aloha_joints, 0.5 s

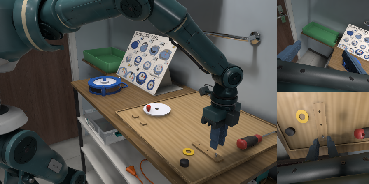R joints 47 113 -103 72 -50 48 -113, 81 -730 64, 0 -1 -100, 81 -58 0, 21. L joints 30 81 -2 137 -111 57 36, 450 265 417, 87 -32 -38, -35 -94 -1, 110. Torso joints 382. Base. Camera -541 -697 459, 88 30 -38, 32 -95 0
[0.525, 1.418, -0.038, 2.391, -1.941, 0.990, 0.624, 1.00, 0.820, 1.964, -1.806, 1.262, -0.866, 0.836, -1.965, 0.19, 0.382, 0.000, 0.000, 0.000]

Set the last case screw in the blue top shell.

[0.535, 1.414, -0.046, 2.392, -1.943, 0.994, 0.624, 1.00, 0.832, 1.933, -1.847, 1.239, -0.847, 0.809, -1.977, 0.19, 0.382, 0.000, 0.000, 0.000]
